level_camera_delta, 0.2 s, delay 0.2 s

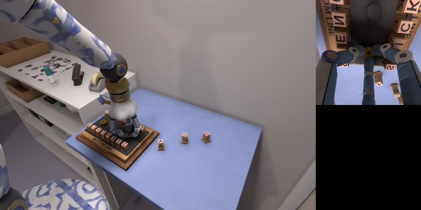R -131 450 451, 0 100 0, 85 0 52, 16, tips 0 -16 147, 15 7 146, -13 9 146. Base. Camera 510, -3 60 80, 100 6 0

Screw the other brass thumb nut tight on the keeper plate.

R500506500500610500502t500500499i500503501m497500502 B500500500
